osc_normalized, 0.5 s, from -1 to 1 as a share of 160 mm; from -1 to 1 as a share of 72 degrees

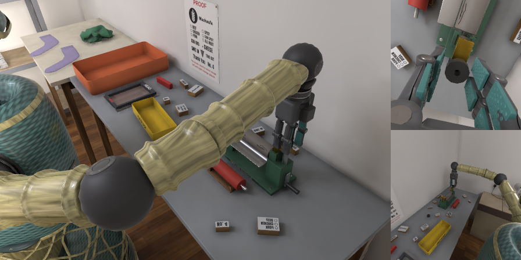R 869 -35 180, -1 1 -100, 76 66 0, 40. Camera 692 -680 722, -9 79 -61, 100 6 -6

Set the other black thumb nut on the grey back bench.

[0.000, 0.006, 0.004, -0.004, 0.011, -0.795, 0.28]
